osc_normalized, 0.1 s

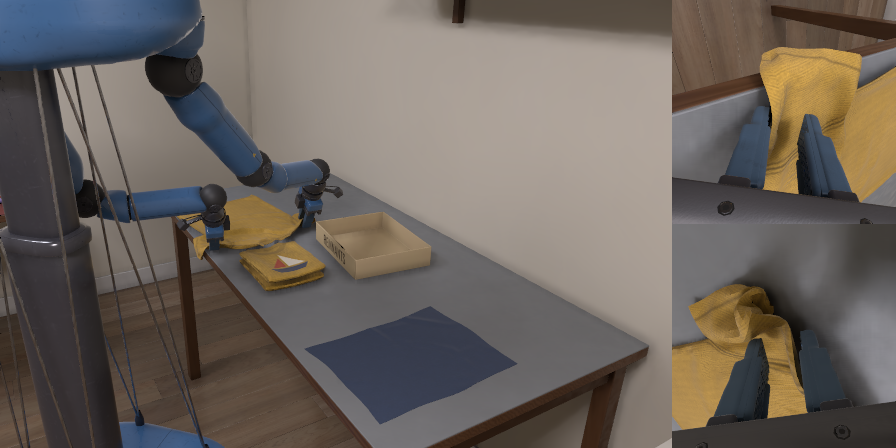R 685 -288 827, 34 31 -89, -67 -58 -46, 28. L 436 -81 828, 48 30 -83, 70 44 56, 26. Base. Camera -1009 -867 1553, 89 25 -38, 27 -96 1

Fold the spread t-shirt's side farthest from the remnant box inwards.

[-0.006, -0.006, 0.032, 0.000, 0.000, 0.000, 0.41, -0.004, -0.003, 0.024, -0.013, 0.020, -0.007, 0.46, 0.000, 0.000, 0.000]
